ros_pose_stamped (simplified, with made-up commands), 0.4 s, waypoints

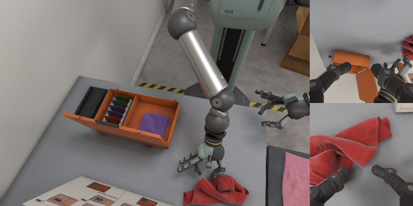R 772 -19 69, 49 3 -87, 6 -100 0, 31, tips 0 -25 144, 23 100 131, 0 23 146, -23 100 132. L 538 150 167, 18 -68 -71, 97 26 -1, 29, tips 0 24 145, 23 -103 129, 0 -23 147, -23 -102 129. Base. Camera 1020 -73 896, -51 -23 -83, -29 95 -9
right_pose: {position: {x: 0.7717, y: -0.0186, z: 0.0686}, orientation: {x: -0.966, y: -0.028, z: -0.256, w: 0.008}}
right_gripper: {position: 0.0306}
right_thumb: {thumb_x: 0.0000, thumb_y: -0.0251, thumb_z: 0.1445}
right_index: {index_x: 0.0230, index_y: 0.1005, index_z: 0.1311}
right_middle: {middle_x: 0.0000, middle_y: 0.0232, middle_z: 0.1464}
right_ring: {ring_x: -0.0230, ring_y: 0.0996, ring_z: 0.1319}
left_pose: {position: {x: 0.5375, y: 0.1497, z: 0.1674}, orientation: {x: 0.561, y: 0.735, z: -0.235, w: 0.301}}
left_gripper: {position: 0.0294}
left_thumb: {thumb_x: 0.0000, thumb_y: 0.0242, thumb_z: 0.1452}
left_index: {index_x: 0.0230, index_y: -0.1027, index_z: 0.1289}
left_middle: {middle_x: 0.0000, middle_y: -0.0229, middle_z: 0.1469}
left_ring: {ring_x: -0.0230, ring_y: -0.1024, ring_z: 0.1290}
base: {forward: 0.0000, left: 0.0000, turn_left: 0.000}

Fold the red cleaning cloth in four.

right_pose: {position: {x: 0.7828, y: -0.0193, z: 0.0397}, orientation: {x: -0.959, y: -0.040, z: -0.281, w: 0.009}}
right_gripper: {position: 0.0320}
right_thumb: {thumb_x: 0.0000, thumb_y: -0.0258, thumb_z: 0.1446}
right_index: {index_x: 0.0230, index_y: 0.1036, index_z: 0.1281}
right_middle: {middle_x: 0.0000, middle_y: 0.0239, middle_z: 0.1465}
right_ring: {ring_x: -0.0230, ring_y: 0.1027, ring_z: 0.1288}
left_pose: {position: {x: 0.5374, y: 0.1498, z: 0.1673}, orientation: {x: 0.561, y: 0.735, z: -0.235, w: 0.300}}
left_gripper: {position: 0.0292}
left_thumb: {thumb_x: 0.0000, thumb_y: 0.0243, thumb_z: 0.1452}
left_index: {index_x: 0.0230, index_y: -0.1027, index_z: 0.1288}
left_middle: {middle_x: 0.0000, middle_y: -0.0230, middle_z: 0.1469}
left_ring: {ring_x: -0.0230, ring_y: -0.1020, ring_z: 0.1295}
base: {forward: 0.0000, left: -0.0002, turn_left: 0.000}
